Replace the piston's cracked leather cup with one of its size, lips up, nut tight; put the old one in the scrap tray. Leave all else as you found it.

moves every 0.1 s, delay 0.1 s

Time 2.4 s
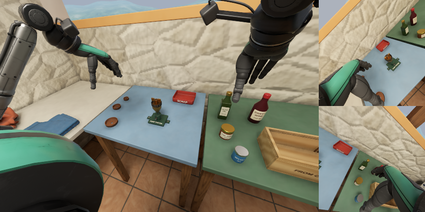C536 R551543317499600500556500583096t515488623i521606624m504606625r487607622l472604602e595515236 L447543351500600501443500418096t515512623i521394624m504394625r487393622l472396602e388552288

hold
B501503497
B503512488
B506524476
B509535464
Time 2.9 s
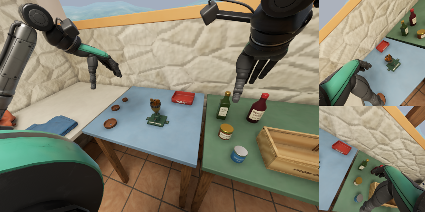C536 R551543318499600501556500583096t515488623i521606624m504606625r487607622l472604602e594515237 L447542351499600501443500418096t515512623i521394624m504394625r487393622l472396602e388552287

L496503505 B512544455
B514551447
B515556442
B516557440
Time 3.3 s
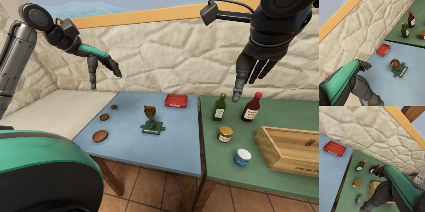C536 R551543318499600500556500583096t515488623i521606624m504606625r487607622l472604602e596515236 L447543351500600501443500418096t515512623i521394624m504394625r487393622l472396602e389552283

B516556442
B515553445
B513548450
B511540458
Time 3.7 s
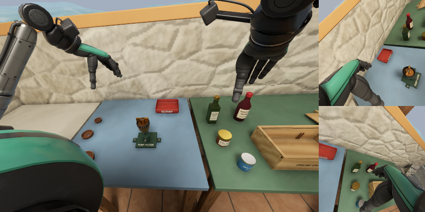C536 R551543317499600500556500583096t515488623i521606624m504606625r487607622l472604602e597515236 L447543351500600500443500418096t515512623i521394624m504394625r487393622l472396602e389552283

B508530469
B505519481
hold
hold
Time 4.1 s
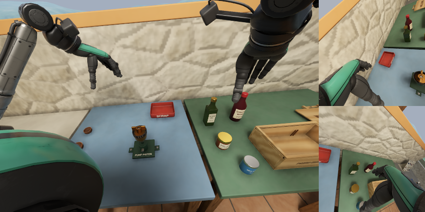C536 R551543317499600500556500583096t515488623i521606624m504606625r487607622l472604602e595515235 L447543351500600500443500418096t515512623i521394624m504394625r487393622l472396602e389552286

hold
R501499498
hold
hold
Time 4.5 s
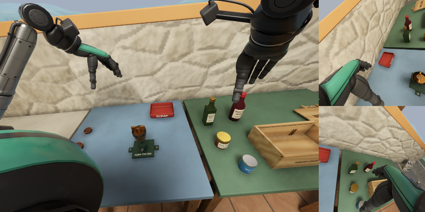C536 R551543318499600500556500583096t515488623i521606624m504606625r487607622l472604602e594515236 L447543351500600501443500418096t515512623i521394624m504394625r487393622l472396602e388552288

hold
hold
hold
Rt507504501i500503499m500501500
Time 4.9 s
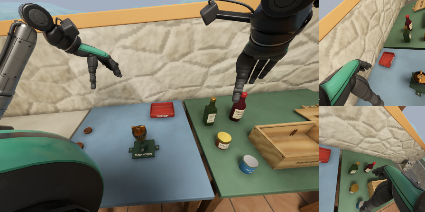C536 R551543317499600500556500583096t515488623i521606624m504606625r487607622l472604602e595515236 L447543351500600501443500418096t515512623i521394624m504394625r487393622l472396602e388552288

Rt537527501i501509496m500509499r500504499
Rt558557487i503525486m500522495r499513495l497504497
Rt551582467i505531479m500539482r496528485l494509493
Rt512589453i505530475m500536479r495531480l490516486
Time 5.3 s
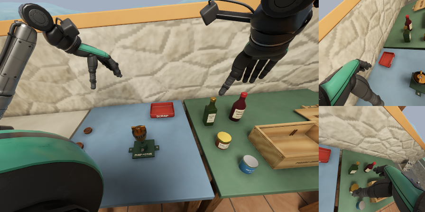C536 R551543317499600500556500583090t550511624i522614621m504616624r487611620l471605602e595515236 L447543351500600501443500418096t515512623i521394624m504394625r487393622l472396602e388552288

Rt487563462l491516485
Rt479533481i501504496m501508493r499509492l494508492
Rt489509496i499498502m501499501l497503497
Rt495494506i493475519m500472518r501488509l499499500
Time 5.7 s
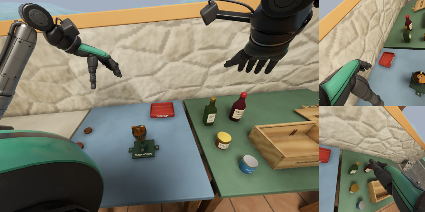C536 R551543317499600500556500583031t562600577i526641601m504652604r483642601l462618591e595515236 L447543351500600501443500418096t515512623i521394624m504394625r487393622l472396602e388552288

Rt492479511i490441528m499426517r502449520l502477512
Rt482465511i492420521m501401481r505409497l510437506
Rt470456500i497434507m502423454r506414459l515425477
Rt471462494i500464498m503465454r506450450l512447456
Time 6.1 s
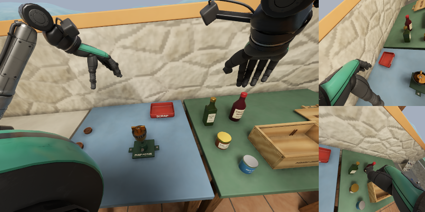C536 R551543317499600500556500583000t547576588i516575629m504561609r485569614l468574605e595515236 L447543351500600501443500418096t515512623i521394624m504394625r487393622l472396602e388552288

Rt481478494m501493478
Rt492491497i500497499l503498484
Rt497498498i501497499r500500494l501500495 Lm500501500r500501500
R496502500501498500500t497497498m500500499 L498503498500502500500t500496501i500505501m500505500r500505500l500503502
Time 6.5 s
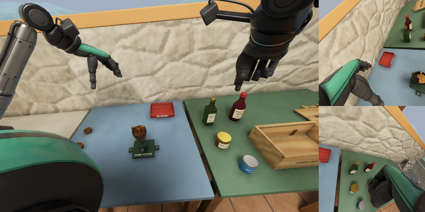C536 R551543317499600500556500583000t524547582i516552626m506544575r490540570l477538561e595515236 L447543351500600501443500418096t515512623i521394624m504394625r487393622l472396602e388552288

R489504501501495500500i501496499r500500497 L495507495500506500500
R478509503502490500500i500496499 L489515491500512500500i500505501m500505500r500505500l500503502
R466513505504484500500i500497499 L484523487500519500500t500495500i500504500m500505500r500505500l500504502
R457518506505480500500 L479530483500524500500t500491502i500504501m500502500
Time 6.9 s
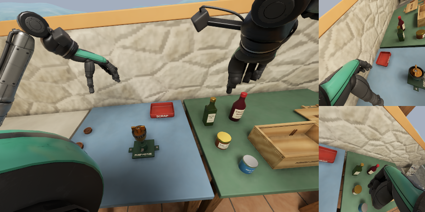C536 R544546319499600503547498588000t521544581i517548625m506544574r490540566l478538560e594516237 L444547348499600501433500426093t515508624i521400625m504399625r488399622l472399604e388556285

R452519507506477500500 L475535480500528500500t500497500i500502500m500502500r500502500l500501501
R450521507506476501500 L474538478499530499500t500493501i500503500m500502500l500501500
R449521507507476501500 L474538478499530500500t500487501i500507501m500505500e498516473
R449521507507475501500 L476535479500528500500t500498500i500501500m500502500e493502471
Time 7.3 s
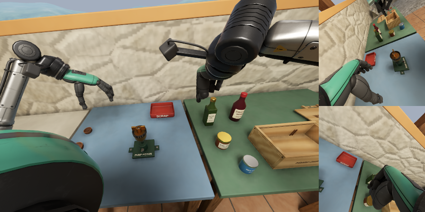C536 R523554322497599510515490598000t521544580i518546624m506544574r490540566l478538560e591521242 L433563340501600500409501459082t515500625i521405626m504403625r488402622l472403606e388569275

R450521507507475501500 L477531481500526500500t500506499i500497499m500499500e491494473
R450520507507476501500 L482523486500520500500i500495499e491489480
R450521508506476501500 L488516490500514500500e494491488
R450522508506475501500 L494509495500508500500
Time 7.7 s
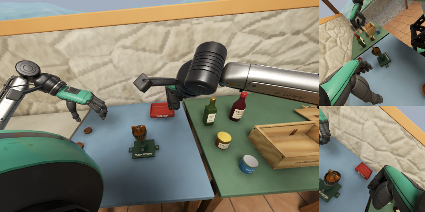C536 R501563325491598518480481596000t521544580i518546624m506544574r490540566l478538560e586527249 L425575333501600500400501492085t515503625i521403625m504403625r488402622l473406607e385567264

R450521509507475501500 L497504498
R453520508507477501500
R456518507506479501500 L500499500
R465515505504483501500
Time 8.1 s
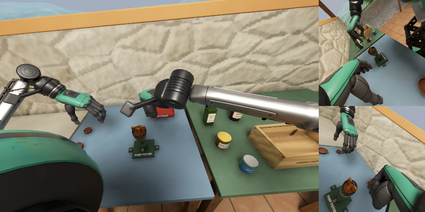C536 R480571329484596522448472581000t521544580i518546624m506544574r490540566l478538560e577535255 L423577332501600500400501497086t515504624i521402625m504403625r488402622l473406607e385567262

R476510504503488501500
R487506503502493501500
hold
R500500500501500500500
